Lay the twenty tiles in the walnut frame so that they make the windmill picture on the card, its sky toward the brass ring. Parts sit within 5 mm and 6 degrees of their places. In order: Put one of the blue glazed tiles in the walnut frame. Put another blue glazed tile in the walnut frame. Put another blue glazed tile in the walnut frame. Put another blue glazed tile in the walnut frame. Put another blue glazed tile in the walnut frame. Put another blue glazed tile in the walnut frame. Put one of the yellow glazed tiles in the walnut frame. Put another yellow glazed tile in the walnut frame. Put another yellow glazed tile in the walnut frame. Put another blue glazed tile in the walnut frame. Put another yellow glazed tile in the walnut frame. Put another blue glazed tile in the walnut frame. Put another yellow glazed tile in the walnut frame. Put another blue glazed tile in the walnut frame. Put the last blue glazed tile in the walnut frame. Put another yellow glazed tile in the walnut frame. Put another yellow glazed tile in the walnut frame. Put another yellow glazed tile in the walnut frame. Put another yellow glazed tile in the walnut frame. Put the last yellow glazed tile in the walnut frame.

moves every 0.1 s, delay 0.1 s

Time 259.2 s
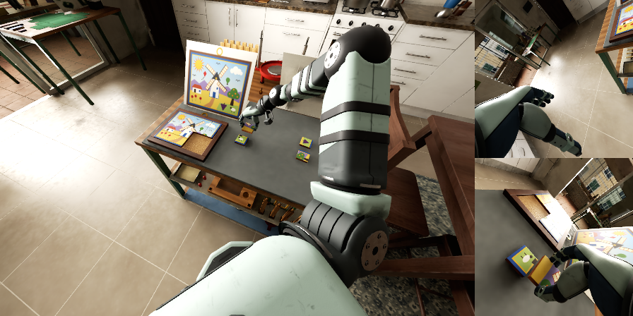C555 R506628379500600500409500541045t513509604i520567605m506567606r492534549e546533322 L365581268500600499563499422080t513510603i518411604m503411605r489410602e388539184 E470555

R438499490500499500500e465502500
R439498490e465505499
R438499490501499500500t501514498r500501500e463507498
R440500490
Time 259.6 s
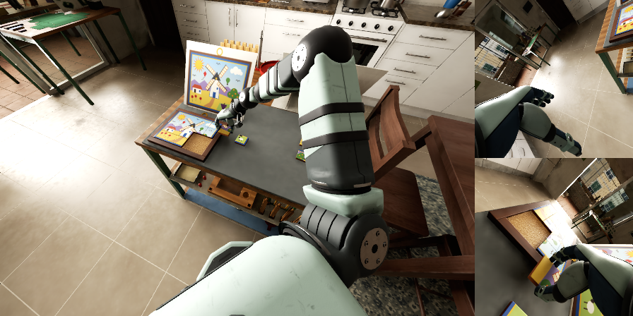C555 R480628375500600500408500540045t513509604i520567605m506567606r492535547e531534321 L365581267500600499563499422080t513510603i518411604m503411605r489410602e388539184 E470555

R446502491
R457505493
R470508495
R481510497
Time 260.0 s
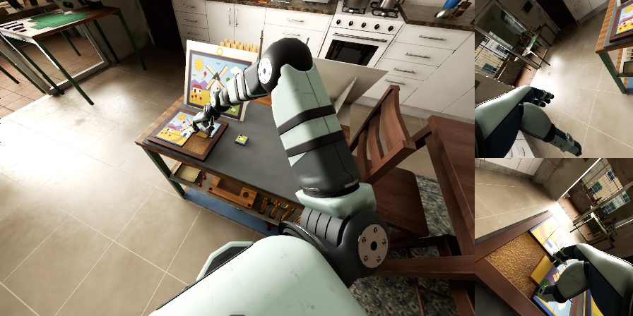C555 R457630371500600500408500539045t513509604i520567605m506567606r492536547e517538320 L365581267500600499563499422080t513510603i518411604m503411605r489410602e389539184 E470555

R491507498
R498503499
R502501500
hold
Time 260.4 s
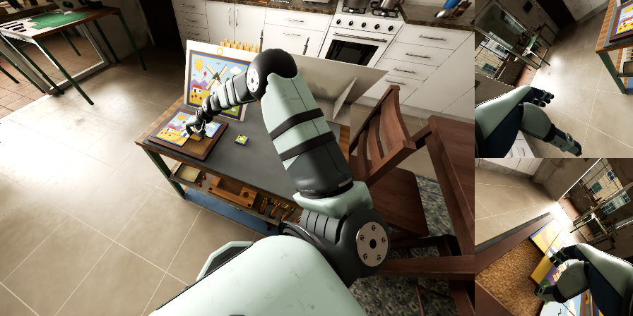C555 R451633370500600501408500539045t513509604i520567605m506567606r492536547e513541320 L365581267500600499563499422080t513510603i518411604m503411605r489410602e389539184 E470555

R502499500
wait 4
R503499500
Rt502514499m499493498
hold
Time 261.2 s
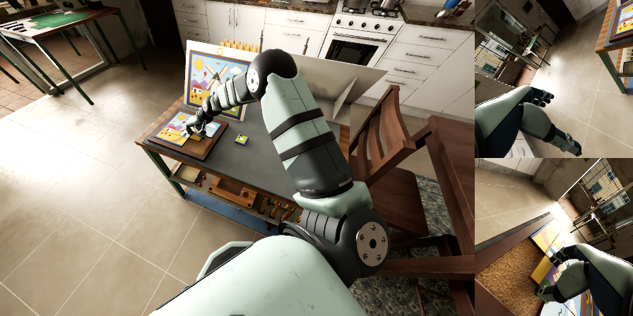C555 R452633370500600501408500539045t513509604i520567605m506567606r492536547e513541320 L365581267500600499563499422080t513510603i518411604m503411605r489410602e389539184 E470555

hold
R501504499500500499500
R502508498500500498500
R503509501
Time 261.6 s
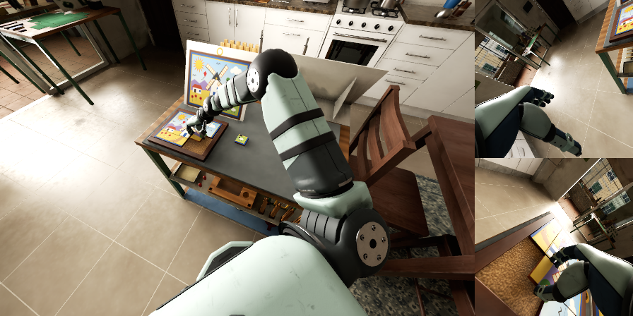C555 R452633370500600501408500539045t514509605i520567605m505567605r492536547e513541320 L365581267500600499563499422080t513510603i518411604m503411605r489410602e389539184 E470555

R503506504t500511499i499495500m500495499
R502503503t500504500i500498500m500498500
R501500502501500501500t500499500i500501500m500501500
R502498501503499508500
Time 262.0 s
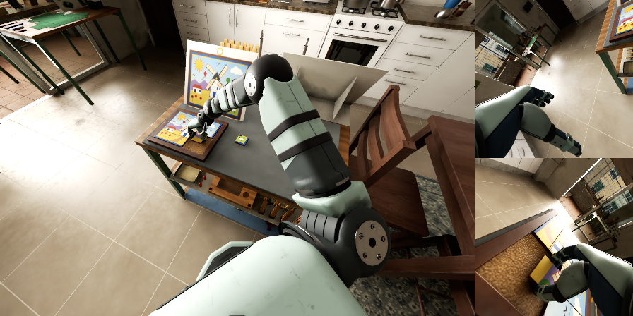C555 R452637371502600500408501539046t514509605i520568606m505567605r492536547e512544321 L365581267500600499563499422080t513510603i518411604m503411605r489410602e389539184 E470555

R502496500505499515500t500499500i500501500m500501500
R497496501505499515500i500501500m500501500
R490497504503500510500t500497500i500504500m500503500
R489498504t500496500i500505500m500505500
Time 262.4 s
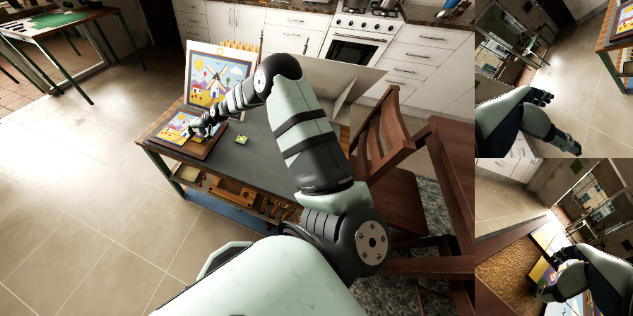C555 R451636372486599506408485537049t514507605i520569605m505569605r492536547e517544324 L365581267500600499563499422080t513510603i518411604m503411605r489410602e388539184 E470555

R491499504501500501500m500504500
hold
hold
hold
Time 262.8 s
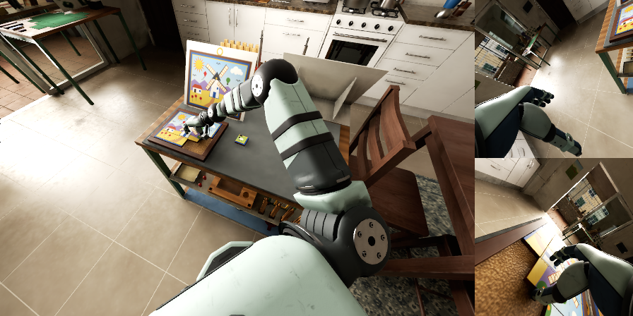C555 R448636373483598507409481537058t514503605i520573605m505573605r492536547e516547324 L365581267500600499563499422080t513510603i518411604m503411605r489410602e389539184 E470555

R504495498t500498500i500503500m500503500r500499502
R509491497500500501500t499498500r500499504
R522485497500495501500t499499500m500503500r500499504
R536483497500489500500r500499505
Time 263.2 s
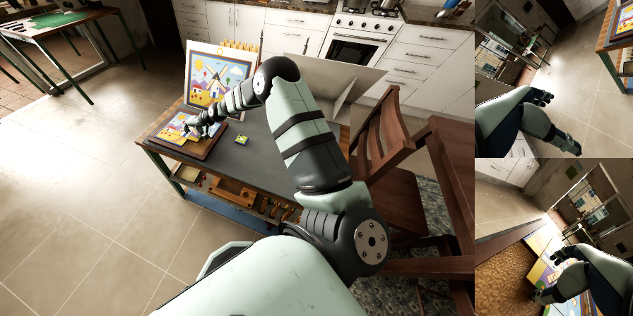C555 R449634373482598507409481537061t514501605i520575605m505575605r492535549e517545324 L365581267500600499563499422080t513510603i518411604m503411605r489410602e389539184 E470555

R550486498500484500500t499501500r500499504
R559491498499481500500r500500504
R564496498499479499500r500500502
R563498497499478498500
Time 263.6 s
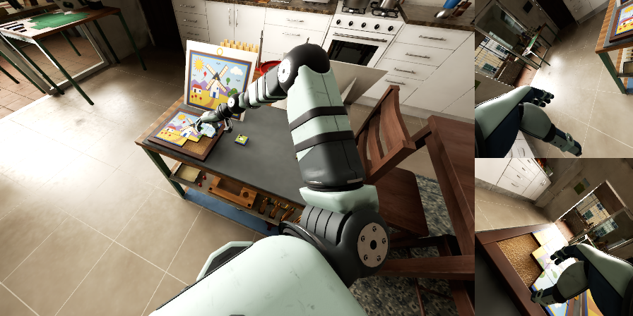C555 R468628372481598503403481518062t513501605i520576605m505576605r492534554e531541326 L365581267500600499563500422080t513510603i518411604m503411605r489410602e389539184 E470555

R563500497500479497500
R563500497500479496500
R563500497501478495500
R565500497501478494500
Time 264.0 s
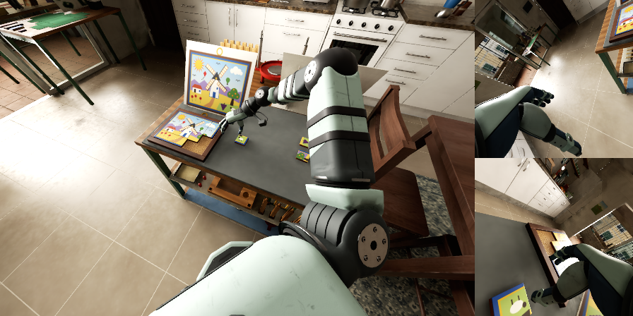C555 R494628371485599498402485488062t513502605i520576605m505576605r492534555e545543328 L365581267500600499563499422080t513510603i518411604m503411605r489410602e388539184 E470555

R564500497501479494500
R564500497502479494500
R563500497502479495500
R563500496502479496500
